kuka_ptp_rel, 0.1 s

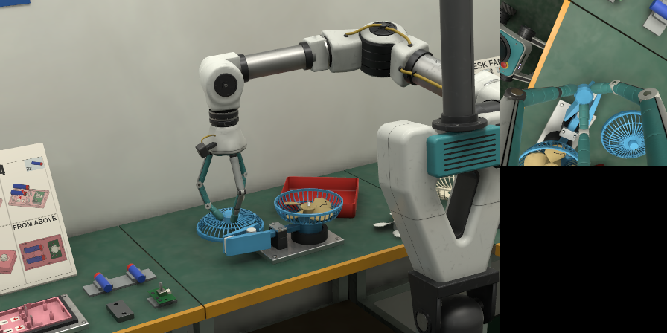R joints 112 -10 -98 73 -72 85 -103, 441 249 932, 0 -1 -100, 100 7 0, 21, tips 0 -16 199, 16 9 199, -15 9 199. Torso joints 264. Camera -1064 831 1624, 87 -36 -34, -40 -92 -4

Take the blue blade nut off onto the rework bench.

PTP_REL {A1 -1.31, A2 -2.31, A3 -1.30, A4 -2.20, A5 -0.44, A6 -1.20, A7 4.89}
GRIP(6.7)
